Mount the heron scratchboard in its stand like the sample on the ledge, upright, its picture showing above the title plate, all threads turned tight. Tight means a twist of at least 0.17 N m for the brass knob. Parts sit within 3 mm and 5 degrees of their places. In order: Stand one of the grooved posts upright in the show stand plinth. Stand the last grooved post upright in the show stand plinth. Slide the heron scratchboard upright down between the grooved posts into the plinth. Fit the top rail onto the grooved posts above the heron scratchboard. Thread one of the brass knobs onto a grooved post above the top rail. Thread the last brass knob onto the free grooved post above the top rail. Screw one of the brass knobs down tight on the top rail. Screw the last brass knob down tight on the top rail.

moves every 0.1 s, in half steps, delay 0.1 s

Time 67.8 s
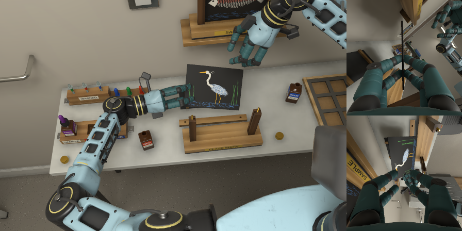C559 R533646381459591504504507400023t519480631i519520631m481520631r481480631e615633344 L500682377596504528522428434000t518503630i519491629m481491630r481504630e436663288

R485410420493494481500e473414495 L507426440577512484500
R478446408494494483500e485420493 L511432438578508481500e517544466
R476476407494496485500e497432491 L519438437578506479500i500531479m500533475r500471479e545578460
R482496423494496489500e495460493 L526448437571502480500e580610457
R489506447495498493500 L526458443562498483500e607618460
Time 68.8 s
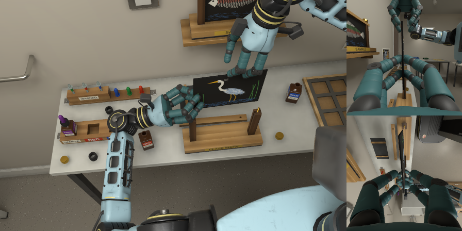C559 R528632360472596498509500400023t519480631i519520631m481520631r481480631e609614343 L505662357594469511512500401000t518503630i519491629m481492630r481504630e456687274

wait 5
L504500499
hold
hold
hold
R502506499499498498500
R503514501
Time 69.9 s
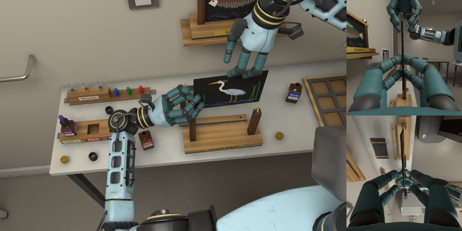C559 R528632360472596498509500400023t519480631i519520631m481520631r481480631e609614343 L506662357594469511511500401000t518503630i519491629m481492630r481504630e457688275

R503528503497496499500
R503538503
R503544503498496501500
R502544499
R504536499
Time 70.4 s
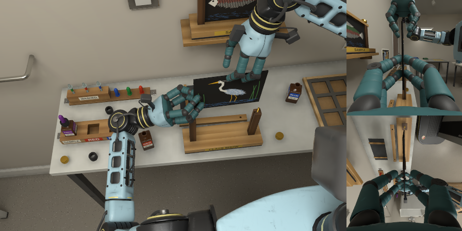C559 R528638360473596496511499401023t519480631i519520631m481520631r481480631e610617344 L506662357594469511511500401000t518503630i519491629m481492630r481504630e457688275

R503524497500500500500
R503514497
hold
hold
hold
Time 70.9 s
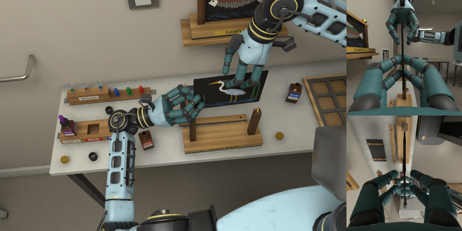C559 R528644360473596495511498401023t519480631i519520631m481520631r481480631e611620344 L506662357594469511511500401000t518503630i519491629m481492630r481504630e457688275

hold
Rt500505500i500494500m500495500r500506500
hold
Rt500505500m500495500
Rt500505500i500494500m500495500r500506500
Rt500505500i500494500m500495500r500506500
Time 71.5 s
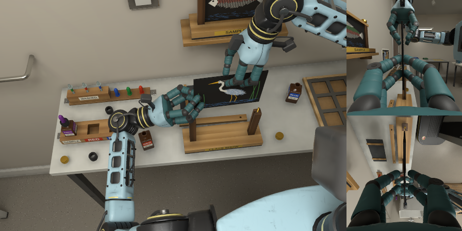C559 R528644360473596495511498401013t519485631i519515631m481515631r481485631e611620344 L506662357594469511511500401000t518503630i519491629m481492630r481504630e457688275

Rt500505500i500494500m500495500r500506500
Rt500505500i500494500m500495500r500506500
Rt500505500i500494500m500495500r500506500
Rt500505500i500497500m500495500r500505500
Rt500500499i500499499m500495500r500501499
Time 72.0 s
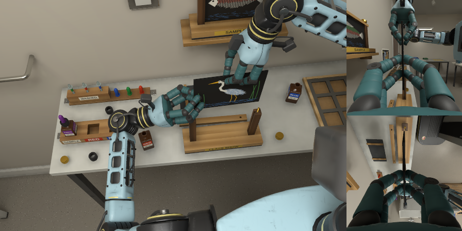C559 R528644360473596495511498401000t519492632i519509632m481509632r481492632e611620344 L506662357594469511511500401000t518503630i519491629m481492630r481504630e457688275

Rt500509495i500484491m500486493r500515492
Rt500517490i500471482m500474484r500528483 Lt500480488r500471480
Rt500524485i500464473m500466474r500536473
Rt500523486i500465475m500467476r500535474
Rm500468476
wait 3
Lt500490494i500517491m500519489r500484491
Lt500501500i500501500m500499500r500499500e509504501
Lt500502500i500498500m500498500r500502500
L501498497t500504500i500496500m500496500r500504500
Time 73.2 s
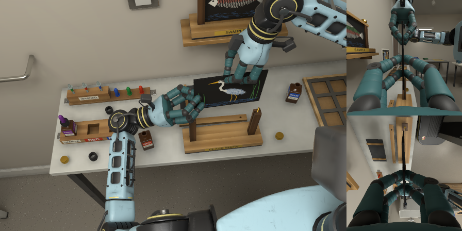C559 R528644360473596495511498401000t519494630i519506631m481506631r481494631e611620344 L506662357594469511511500401000t518505630i519490630m481490630r481505630e457688275

L501498497t500513500i500489500m500490500r500512500
Lt500526500i500474500m500475500r500527500
Lt500529502i500466501m500467501r500535501
Lt500533501i500466501m500467501r500535501
Lt500523500i500480500m500479500r500524500
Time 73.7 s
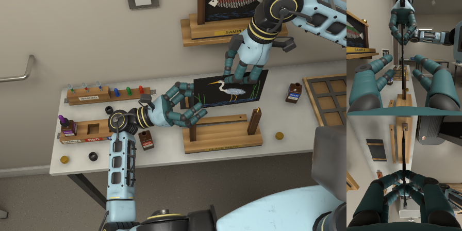C559 R528644360473596495511498401000t519494630i519506631m481506631r481494631e611620344 L505662357594469511511500401062t518537632i519458631m481460632r481538632e458688275

hold
hold
hold
L499498496
L494498496e511504502
L481498494e516506503
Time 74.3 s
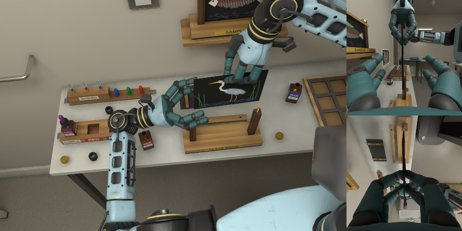C559 R528644360473596495511498401000t519494630i519506631m481506631r481494631e611620344 L505662357594469511511500401085t518550631i519449631m481450631r481550631e458689275

L466500496e518508504
Rt500522487m500467475 L454504496500498506500e503502507
L447510501499498515500
R501502497 L452520507499496530500
R500508496500502500500 L459532517499494548500
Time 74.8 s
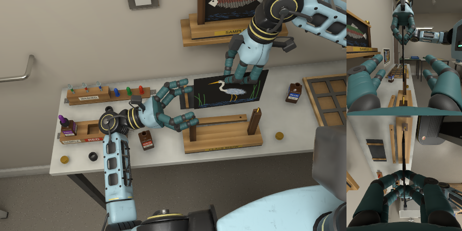C559 R528644360473596495511498401000t519494630i519506631m481506631r481494631e611620344 L498663356595472511512501401085t518551631i519449631m481450631r481551631e459689275

R502520493502502499500 L470542524500492562500
R502534493502504499500 L477550530499492571500
R502542493504504499500 L482552532498492575500
R502544493 L483554534497494578500
R502536493503502501500 L483554534496494581500
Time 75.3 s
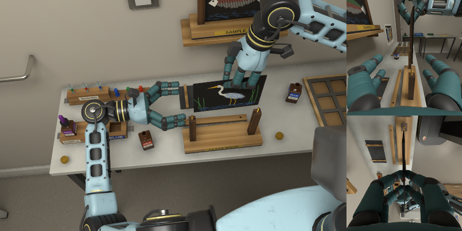C559 R527650360473596497509500400000t519494630i519506631m481506631r481494631e612623344 L491674362597518516516505401085t518551631i519449631m481450631r481551631e446679279

R502526495 L483556534496494581500
R503514497 L485556535496494581500
L485556535498494580500
L487554535495496579500
L487556535495496579500
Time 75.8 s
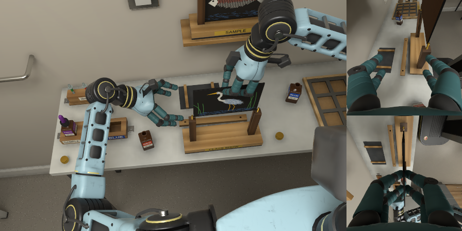C559 R527654359473596498509500400000t519494630i519506631m481506631r481494631e613625345 L487686369575564518515510402085t518551631i519449631m481450631r481551631e440671286

L487556535493498579500
L487558535493498579500
L489554534495498577500
L490550531494498570500
L495540526496500557500
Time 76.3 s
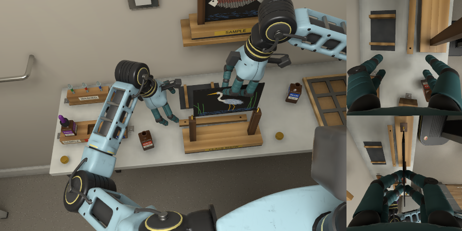C559 R527654359473596498509500400000t519494630i519506631m481506631r481494631e613625345 L483699377529595514510511401085t518551631i519449631m481450631r481551631e443665299

L497528516496500542500
L499516509499500526500
L501508502
L500504500500500504500
L501502497
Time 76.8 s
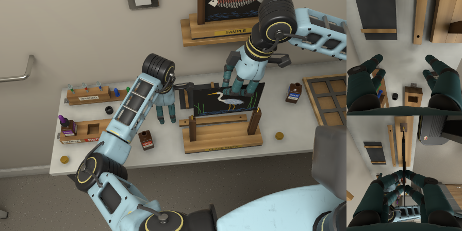C559 R527654359473596498509500400000t519494630i519506631m481506631r481494631e613625345 L481706381500599511507511401085t518551631i519449631m481450631r481551631e448663306

hold
Rt500521488i500466476m500467474r500535474
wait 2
R501500497
R501502497
R501506497
R503510497
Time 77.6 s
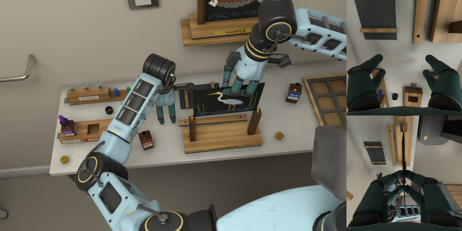C559 R527654359473596498509500400000t519493630i519506631m481506631r481494631e613625345 L481706381500599511507511401085t518551631i519449631m481450631r481551631e449663306

R504512499
R504512499
R502512499
R501512497
R501512497
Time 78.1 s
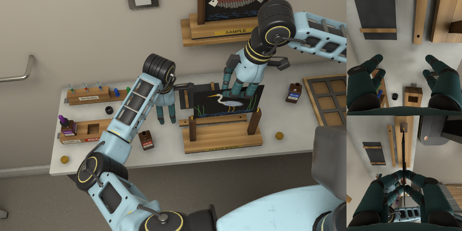C559 R527657359473596498509500400000t519493630i519506631m481506631r481494631e614627345 L481706381500599511507511401085t518551631i519449631m481450631r481551631e449663306

R503510497
R504510499
R504508499
hold
R501502497
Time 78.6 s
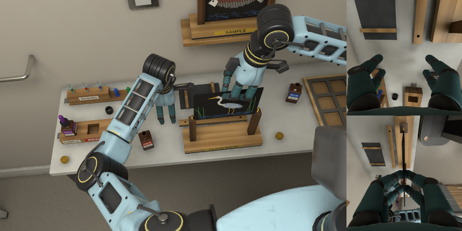C559 R528659359473596498509500400000t519493630i519506631m481506631r481494631e614628345 L481706381500599511507511401085t518551631i519449631m481450631r481551631e449663306

hold
hold
hold
R501506497
R501518497
R503538497
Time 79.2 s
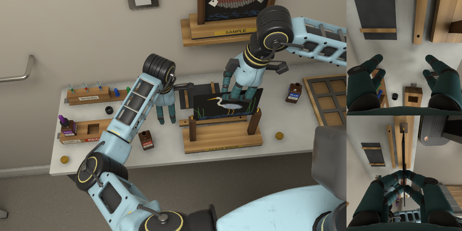C559 R527660359473596498509500400000t519493630i519506631m481506631r481494631e614628345 L481706381500599511507511401085t518551631i519449631m481450631r481551631e449663306

R503556497
R503570497i500467477m500466473r500535473
R501576497497500499500
R501578497
R501576497
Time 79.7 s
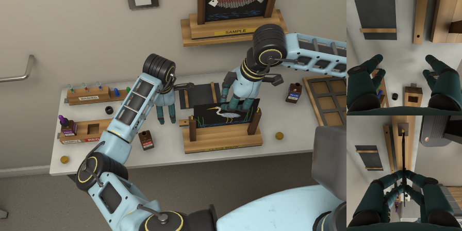C559 R527673359473596497509500400000t519493630i519506631m481506631r481494631e616634344 L481706381500599511507511401085t518551631i519449631m481450631r481551631e449663306

R503570497
R503560497
R502546495
R503532497
R501520497
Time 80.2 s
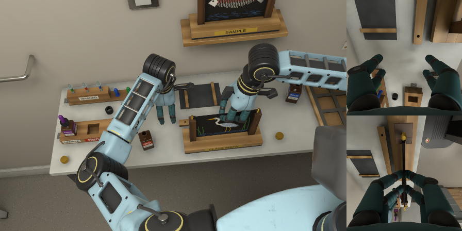C559 R527686359473596497509499400000t519493630i519506631m481506631r481494631e616640343 L481706381500599511507511401085t518551631i519449631m481450631r481551631e449663306

R501512497
R501506497
hold
hold
Rt500511495i500482490m500481488r500520489 Lt500512500i500488500m500488500r500512500
Rt500501500i500501500m500499500r500499500 Lt500513501i500485500m500484500r500516500
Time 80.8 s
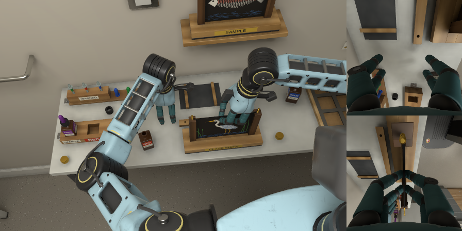C559 R527689359473596497509499400000t519493630i519506631m481506631r481494631e617642343 L481706381500599511507511401085t518551631i519449631m481450631r481551631e449663306

R501498497t500498500i500502500m500502500r500498500 Lt500511500m500486500
Rt500496500i500504500m500504500r500496500 Lt500506500
Rt500489500i500511500m500511500r500489500
Rt500478500i500522499m500522499r500477499
Rt500483501i500518500m500518500r500482500
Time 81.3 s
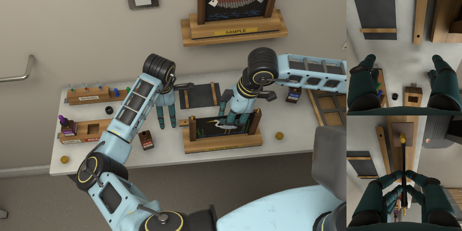C559 R527689359473596497509499400006t519489630i519511631m481511631r481489631e617641343 L481706381500599511507511401112t518565631i519434631m481434631r481566631e449663306

Ri500511500m500511500
Rt500498500r500497500
hold
R502496499
R502492499
R502484499 L508498499
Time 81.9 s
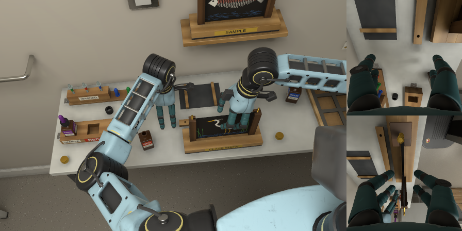C559 R527689359473596497509499400039t519472631i519528631m481528631r481472631e617641343 L481706381500599511507511401112t518566632i519434631m481434631r481567631e449663306

R501472497 L521500499
R505462496 L545502500
R509454490 L573504502
R519458482501500497500 L603506506501500502500e563514536
R529466474 L629506507e580514543
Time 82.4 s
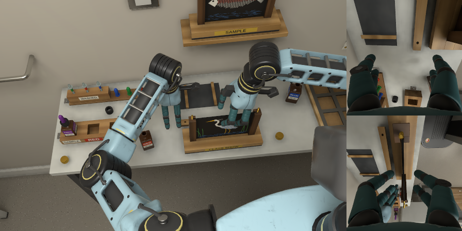C559 R528682358473596497509499400039t519472631i519528631m481528631r481472631e617638344 L488707382500599510507510401112t518566632i519434631m481434631r481567631e454664310

R541476466502500495500 L638506508e589512544
R550486458500500494500 L632508506
R557494453501500491500 L608506504
R560500454498500490500 L577504501
R562506460500500489500 L545502500
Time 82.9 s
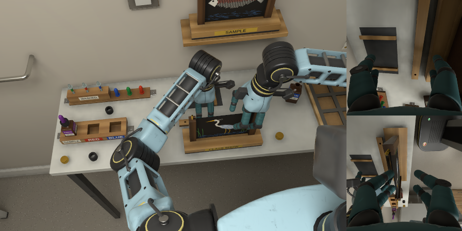C559 R536678352476597498508500400039t519472631i519528631m481528631r481472631e624636342 L512708384499599510507510401112t518566632i519434631m481434631r481567631e468666317

R564510465498500490500 L522500500
R564516472501500491500
R565522480500500489500
R567530490500500489500 L501498497
R566538501500500489500
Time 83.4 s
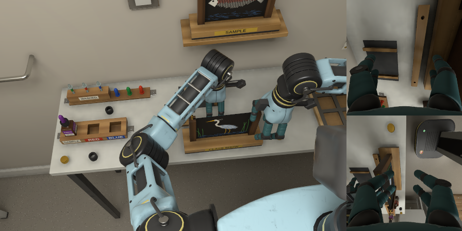C559 R550681346483599499508501400039t519472631i519528631m481528631r481472631e634637339 L518709384499599511507511401112t518566632i519434631m481434631r481567631e472665319

R566548512500500489500
R566556522500500489500
R568564532500500489500
R569572542501500487500
R571576546501500487500
